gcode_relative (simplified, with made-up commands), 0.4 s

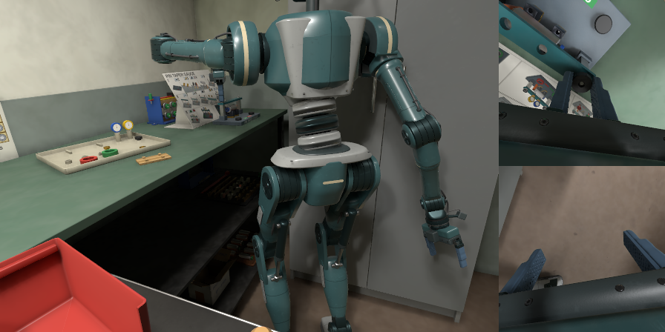R -156 -444 494, -27 -21 -94, -96 -5 29, 110. L 484 243 1027, 1 -1 -100, -99 16 -1, 26. Base. Camera -870 368 1181, 93 -16 -34, -19 -98 -5

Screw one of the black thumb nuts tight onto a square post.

T2 G91 G1 X0.0 Y0.0 Z0.0 A0.2 B0.1 C-21.8 S16.2
